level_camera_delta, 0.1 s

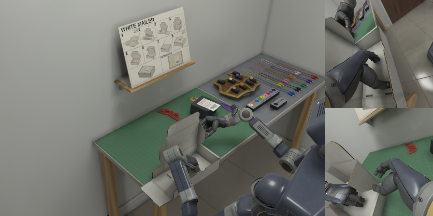R 196 1068 1280, -66 45 -60, -68 0 74, 28, tips 15 19 124, 26 61 125, 6 63 125, -10 41 61, -22 41 55. L 129 1174 1104, -1 100 2, -60 1 -80, 81, tips 26 2 124, 24 -93 126, 5 -94 125, -10 -40 66, -21 -39 60. Base. Camera 1952, 0 58 81, 100 -1 0

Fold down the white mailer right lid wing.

R527501505504489497547t500477500i500529500m500527500r500499505l500498504 L500512497499501498485t495493501i500500500m503504501l500500499 B500500500
